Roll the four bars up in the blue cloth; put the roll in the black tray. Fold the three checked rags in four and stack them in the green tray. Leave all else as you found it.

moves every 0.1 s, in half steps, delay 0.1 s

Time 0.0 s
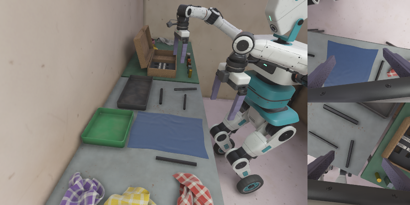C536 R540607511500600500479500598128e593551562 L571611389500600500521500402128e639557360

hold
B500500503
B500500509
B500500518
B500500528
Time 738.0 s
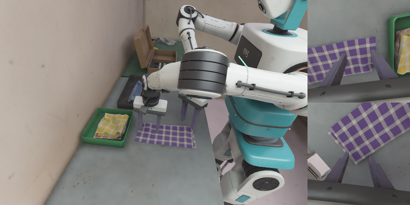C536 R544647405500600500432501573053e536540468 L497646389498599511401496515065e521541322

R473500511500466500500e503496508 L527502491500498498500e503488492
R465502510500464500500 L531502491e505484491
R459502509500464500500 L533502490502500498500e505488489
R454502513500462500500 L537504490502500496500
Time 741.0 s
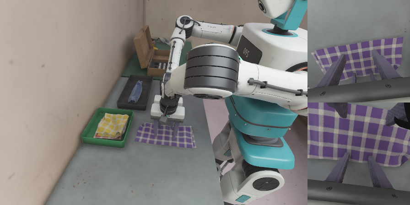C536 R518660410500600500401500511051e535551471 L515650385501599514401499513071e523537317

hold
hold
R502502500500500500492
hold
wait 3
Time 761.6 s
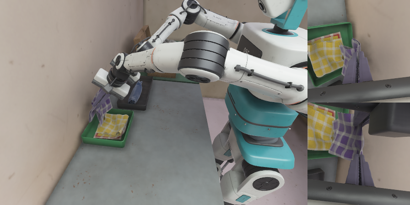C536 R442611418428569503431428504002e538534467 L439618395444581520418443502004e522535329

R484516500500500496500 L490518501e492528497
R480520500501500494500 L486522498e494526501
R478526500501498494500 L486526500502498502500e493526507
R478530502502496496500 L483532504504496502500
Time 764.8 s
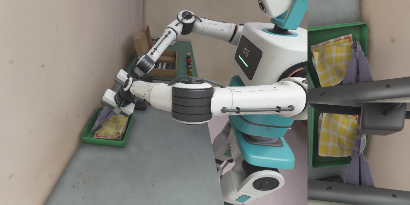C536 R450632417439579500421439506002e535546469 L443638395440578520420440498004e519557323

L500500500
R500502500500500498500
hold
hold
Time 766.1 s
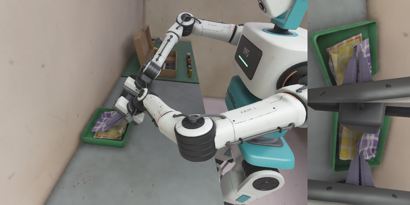C536 R461642416445584499417446510002e535549471 L451646394434572520427431506004e524577314

R510514497 L508512499498502504500e511524495
L502504500500500502500
hold
hold
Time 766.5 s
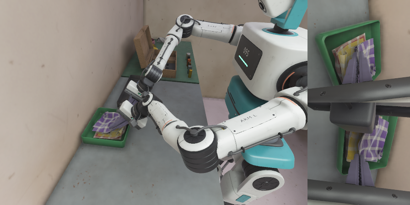C536 R464646416447585499416447512002e535550471 L453648394431570520430429508004e526583313

R500500500 L502500500
hold
R500498500500500500507 L500498500500500500510
L498498500500500500505e502506498
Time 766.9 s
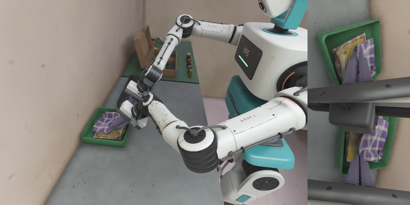C536 R464646416447585499416447512002e535550471 L453648394431570520430429507004e526583313

R498498500500500500514 L498496500500500500512e504512498
R498496500 L498494500e506514497
R502492500 L504490500e505508494
R506488501 L514488498e505506491
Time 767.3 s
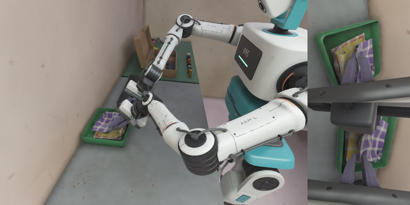C536 R464645416447585499416447512016e535550471 L453648394431570520430429507008e527585312

R512484499 L527484497498502500500e506504485
R520478498 L537478496496504498500
R524472499 L543472495
R527470497 L543470495496502498500
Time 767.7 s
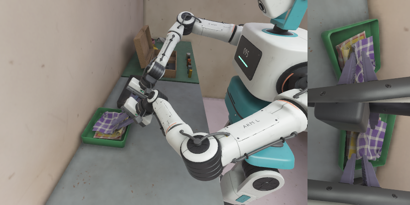C536 R467641416447585499416447512016e536548473 L459643393432571520430430510016e528585309

R527464497500500498508 L541464494497504492508
R528454501501500494500 L535454492496504485500
R530444503499500490516 L531444489494504479516e487450492
R531438508498500484500 L532440487493506473500
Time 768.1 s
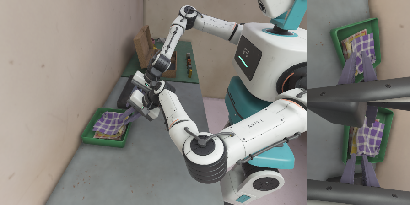C536 R473632415449586499415449511018e538542476 L468634392438576520425435514016e527581306

R527442507498498484512e516460516 L528442487493506473521
R520456504500498486500 L521454490494506477500
R512472503 L513472495496504485500
R506488503500500496500 L504490498
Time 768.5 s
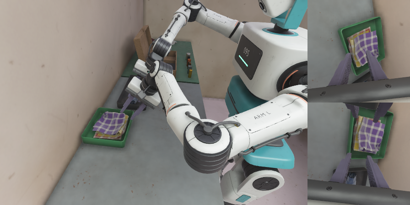C536 R478621417458591498410459511040e542534479 L473623389453586519416450519040e525571304

L502498502500500498500
L498500500
hold
R504498500500502500514 L504498496500500500515
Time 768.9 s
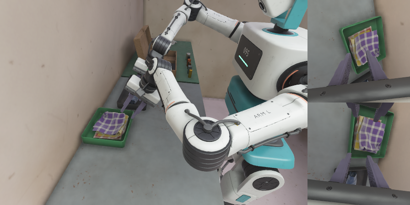C536 R479620417459591498409459511040e542533480 L473622389455587519415452520040e525570305

R512492503498502498500 L513490493498502498500
R525482507499502494529 L524480485496506496530
R541474511499504492500 L537470478493508493500
R555466514497504490523 L547460471491510489540
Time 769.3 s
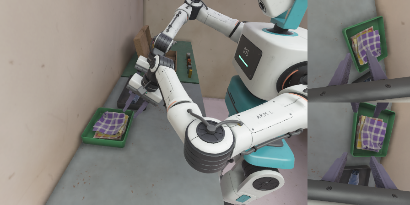C536 R483617418462592498408462513069e543532482 L477620387457589518414454523045e525568303

R563460517497506488500 L558454466491512487528
R566456517498506486515e531470528 L562452465491512487521
R569456516498506486500e531470526 L563452463491512487500
R567458515500506486514e529476525 L558452464491512487515
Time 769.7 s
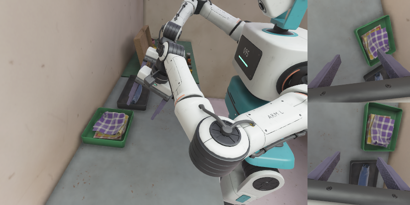C536 R497608422470595497406471517099e549526488 L490610380467593516413463533098e527563298

R559462515499506488500e526480523 L554456470493510487500
R547472513499504490515e522486519 L543468477493508489514
R531480510499502492500 L530478483495506491500
R519490506 L517488490497504494500
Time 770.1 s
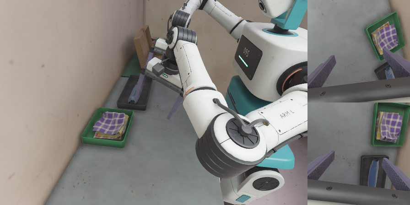C536 R508601425477597497405478521128e555522493 L500601374475596513413472541128e529558294

R508496501
R500500500500500498500
R498500500 L500500500
hold
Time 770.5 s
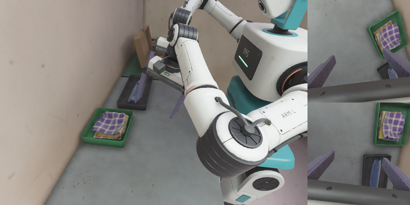C536 R510600425479598497404480521128e556521494 L502600373477596513413474542128e529557293

hold
hold
hold
hold
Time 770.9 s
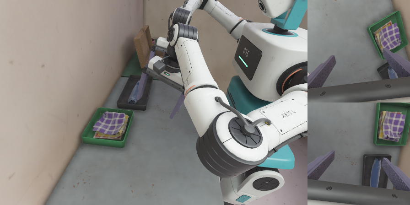C536 R510600425479598497404480521128e556522494 L502600373477596513413474542128e529557293

hold
hold
hold
hold
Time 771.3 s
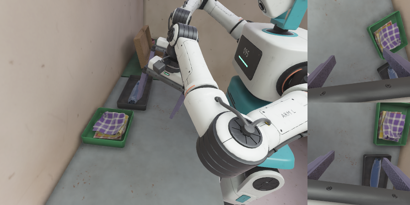C536 R510600425479598497404480521128e556522494 L502600373477596513413474542128e529557293

done
